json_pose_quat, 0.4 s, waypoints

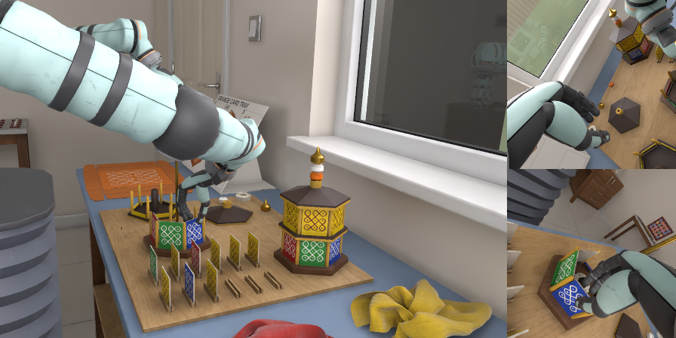R 437 72 85, 0 6 -100, -62 79 4, 16, tips 13 26 104, 18 55 105, 3 54 105. L 450 289 272, 0 0 -100, -91 42 0, 23, tips 13 -21 105, 18 -57 106, 4 -57 105. Base. Camera 172 -770 415, 41 88 -25, 91 -42 3
{"right": {"position": [0.437, 0.072, 0.085], "rotation": [0.012, -0.326, 0.945, 0.027], "gripper": 0.016, "thumb": [0.013, 0.026, 0.104], "index": [0.018, 0.055, 0.105], "middle": [0.003, 0.054, 0.105]}, "left": {"position": [0.450, 0.289, 0.272], "rotation": [0.001, -0.538, 0.843, -0.002], "gripper": 0.023, "thumb": [0.013, -0.021, 0.105], "index": [0.018, -0.057, 0.106], "middle": [0.004, -0.057, 0.105]}, "base": [0.000, 0.000, 0.000]}

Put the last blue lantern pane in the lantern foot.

{"right": {"position": [0.436, -0.033, 0.154], "rotation": [0.014, -0.115, 0.993, 0.018], "gripper": 0.023, "thumb": [0.013, 0.021, 0.104], "index": [0.018, 0.058, 0.105], "middle": [0.003, 0.058, 0.105]}, "left": {"position": [0.430, 0.179, 0.277], "rotation": [-0.002, -0.590, 0.807, 0.002]}}
